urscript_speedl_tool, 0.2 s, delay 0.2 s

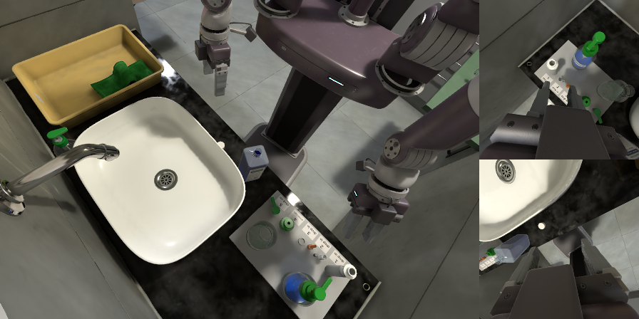R -10 502 472, 1 99 -14, -37 13 92, 85. L 341 516 64, -4 83 -55, -98 8 20, 37. Base. Camera 1476, 11 90 41, 99 -13 0

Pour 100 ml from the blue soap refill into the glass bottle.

speedl(in_tool([0.062, -0.145, 0.053, -0.48, 0.63, -1.90]), a=5) # right
rq_move(24) # right
speedl(in_tool([-0.014, -0.067, 0.082, -0.42, 0.23, 0.31]), a=5) # left
rq_move(155) # left
set_base([0.000, 0.000, 0.00])
